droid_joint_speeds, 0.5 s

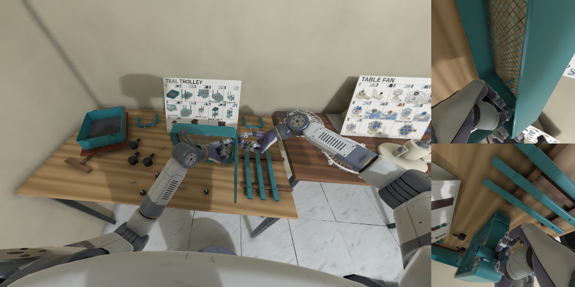R joints 59 45 -69 88 118 -61 121, 554 -71 158, 3 100 0, -16 1 -99, 14, tips 15 30 124, 24 58 125, 6 61 125, -10 43 56, -22 42 51. L joints 12 11 -26 114 36 -62 149, 541 -26 153, 52 -85 12, -23 0 97, 0, tips 18 -40 124, 17 -52 125, 7 -45 62, -10 -43 56, -22 -42 51. Torso joints 631. Base. Head 5 49. Camera 127 6 619, 65 5 -76, 8 -100 0

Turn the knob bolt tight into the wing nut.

[0.14, -0.45, -0.14, -0.96, 0.77, -1.03, 0.81, 0.99, 0.000, 0.002, -0.002, 0.000, 0.000, 0.000, 0.000, -0.002, 0.000, 0.000, 0.000, 0.000, 0.000, 0.000, 0.000, 0.09, 0.00, 0.00, 0.01, 0.06, -0.21, 0.17, 1.00, -0.001, 0.003, 0.002, 0.000, -0.001, 0.000, 0.000, -0.002, 0.001, 0.000, 0.000, 0.000, 0.000, 0.000, 0.000, 0.000, 0.000, 0.000, 0.000, 0.00, 0.00]
